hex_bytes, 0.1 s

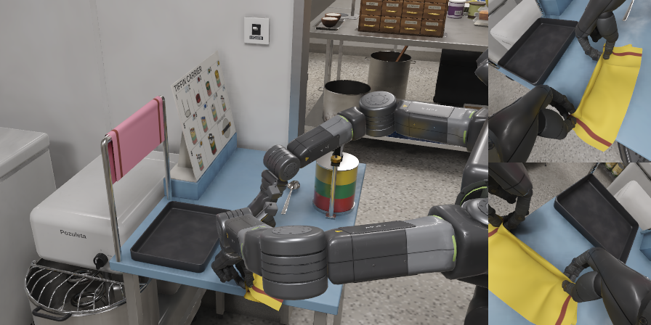R 59 798 1124, 34 93 -10, -93 35 13, 0, tips 16 42 123, 23 55 125, 7 56 124, -10 43 56, -22 42 51. L 9 798 959, 38 92 -7, 57 -29 -77, 0, tips 16 -44 122, 23 -57 125, 6 -54 124, -10 -43 56, -22 -42 51. Base. Camera 1642, 0 45 89, 100 0 0

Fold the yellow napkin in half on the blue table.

7FD81580180780A7FDFFF8008008008008008008008008008008008008008008007F17ED8017EE8087FEFFF800800800800800800800800800800800800800800800800800800
